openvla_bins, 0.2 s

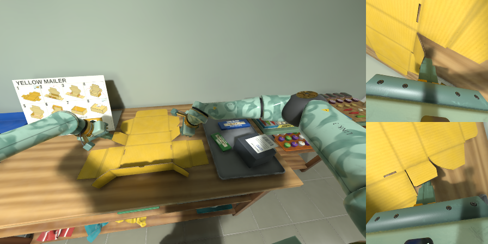R -6 46 641, -34 39 85, 9 -89 45, 0. L -360 74 607, 24 35 91, -92 39 9, 0. Base. Head -13 42. Camera 516, 0 -74 -68

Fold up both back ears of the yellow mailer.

122 125 125 114 117 121 1 134 124 127 114 142 133 1 128 128 128 128 128
